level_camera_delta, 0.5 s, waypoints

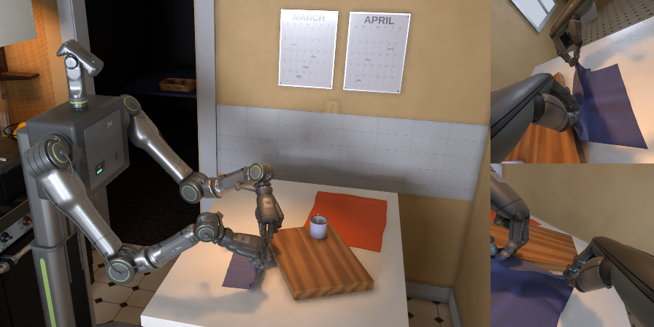R 59 975 1417, 30 93 20, 95 -28 -16, 0, tips 17 48 149, 29 60 150, 8 61 150, -12 51 66, -26 50 60. L 78 982 1591, -1 100 3, -27 -3 96, 0, tips 19 -50 147, 28 -68 149, 8 -67 149, -12 -51 67, -26 -50 60. Camera 1992, 0 39 92, 100 -1 0

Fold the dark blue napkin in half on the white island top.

R541513494501499505500t502517494i497490496m499491495r500500501l501500500 L522505495493501498500t500489496i499507498m499508496r500500500l501501500
